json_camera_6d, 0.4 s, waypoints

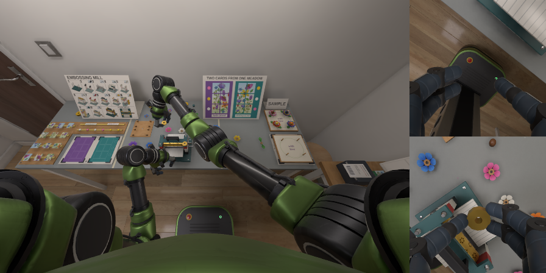R -233 -80 779, -8 42 91, 47 -78 40, 19, tips 0 -19 145, 12 18 147, -12 16 147. L -199 158 692, 0 54 84, 86 -44 28, 38, tips 0 28 146, 12 -27 147, -12 -27 147. Base. Head 0 57. Camera 800, 0 -54 -84
{"right": {"position": [-0.233, -0.080, 0.779], "rotation": [-0.878, -0.459, 0.137, 0.473, -0.785, 0.400], "gripper": 0.019, "thumb": [0.000, -0.019, 0.145], "index": [0.012, 0.018, 0.147], "middle": [-0.012, 0.016, 0.147]}, "left": {"position": [-0.199, 0.158, 0.692], "rotation": [-0.517, -0.720, 0.463, 0.856, -0.436, 0.278], "gripper": 0.038, "thumb": [0.000, 0.028, 0.146], "index": [0.012, -0.027, 0.147], "middle": [-0.012, -0.027, 0.147]}, "base": [0.000, 0.000, 0.000], "head": [0.000, 1.000]}

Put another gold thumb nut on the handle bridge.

{"right": {"position": [-0.255, -0.020, 0.778], "rotation": [-0.762, -0.548, 0.346, 0.648, -0.642, 0.410], "gripper": 0.004, "thumb": [0.000, -0.014, 0.143], "index": [0.012, 0.011, 0.145], "middle": [-0.012, 0.012, 0.146]}, "left": {"position": [-0.198, 0.157, 0.692], "rotation": [-0.515, -0.727, 0.454, 0.857, -0.435, 0.275], "gripper": 0.038, "thumb": [0.000, 0.028, 0.145], "index": [0.012, -0.027, 0.147], "middle": [-0.012, -0.027, 0.147]}, "base": [0.000, 0.000, 0.000], "head": [0.000, 1.000]}
